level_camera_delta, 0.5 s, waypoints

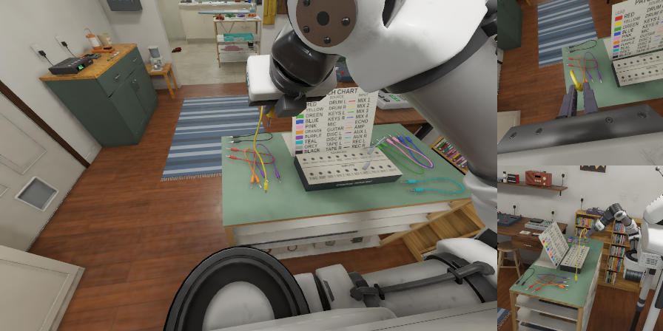R 46 166 302, -8 75 65, 99 -1 13, 13. Base. Camera 1356, 0 75 66, 100 0 0

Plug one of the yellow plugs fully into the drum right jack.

R500500500500500500487 B500500500
